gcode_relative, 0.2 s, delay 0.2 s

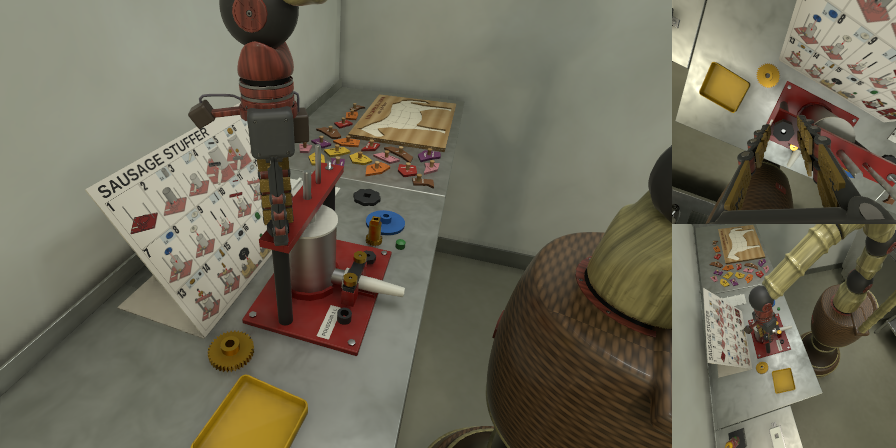R 515 270 226, -1 -1 -100, 71 -71 0, 43. Camera 185 618 560, 45 -68 -58, -83 -56 2

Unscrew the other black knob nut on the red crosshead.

G91 G1 X0.2 Y0.6 Z-0.8 A0.2 B-0.3 C-0.4 S22.0
